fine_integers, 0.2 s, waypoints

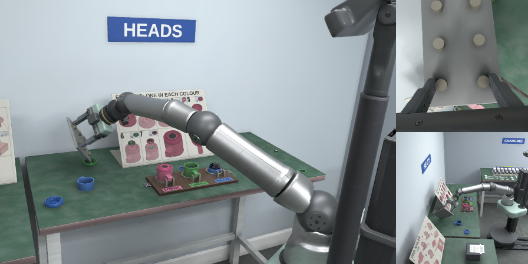R 891 124 162, 71 39 -59, -69 22 -69, 81. Base. Camera -229 933 644, 56 -76 -32, -79 -61 6
89112,12427,16235,-15291,16052,-2900,8099,0,0,0

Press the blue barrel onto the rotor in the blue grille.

87474,13505,16098,-15390,16059,-2803,6772,-42,25,0
